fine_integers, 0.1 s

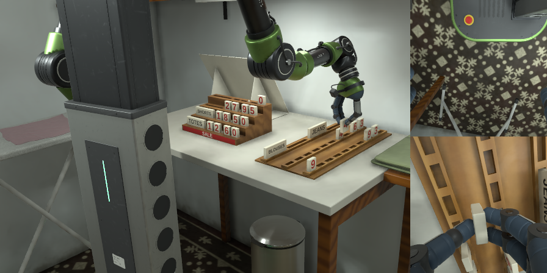R 567 -346 963, 9 14 -99, 33 93 16, 5, tips 0 -10 144, 12 12 147, -12 12 146. L 91 221 773, 3 0 -100, -100 9 -3, 126, tips 0 75 145, 12 -74 147, -12 -74 147. Base. Camera -773 -784 1398, 75 58 -33, 59 -80 -7
56666,-34552,96287,5224,30245,2379,529,0,-1029,14414,1151,1185,14661,-1152,1236,14627,9128,22051,77316,-21044,23110,-313,12610,0,7518,14543,1152,-7407,14654,-1151,-7407,14654,0,0,0

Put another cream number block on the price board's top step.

57669,-28359,98766,7730,28953,3617,0,0,1705,12765,1152,-1264,13422,-1152,-1158,13426,9195,22061,77303,-21046,23114,-320,12610,0,7519,14542,1151,-7410,14652,-1152,-7410,14652,-5,18,1
